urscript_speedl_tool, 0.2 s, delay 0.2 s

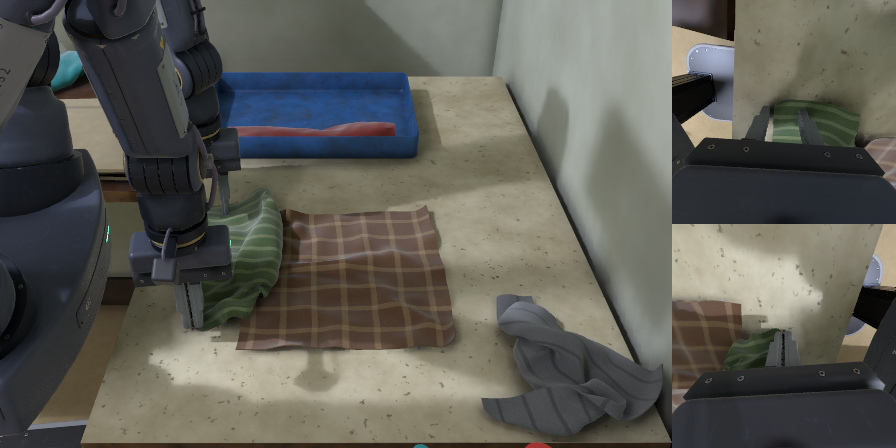R -178 597 626, 0 100 0, -99 0 -15, 2. L -194 596 862, 1 100 0, 99 -1 15, 40. Base. Camera 611, 0 59 81, 100 0 0

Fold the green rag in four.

speedl(in_tool([0.000, 0.000, 0.000, 0.00, 0.00, 0.00]), a=5) # right
rq_move(248) # right
speedl(in_tool([0.000, 0.002, -0.001, 0.00, 0.00, 0.00]), a=5) # left
rq_move(186) # left
set_base([0.000, 0.000, 0.00])
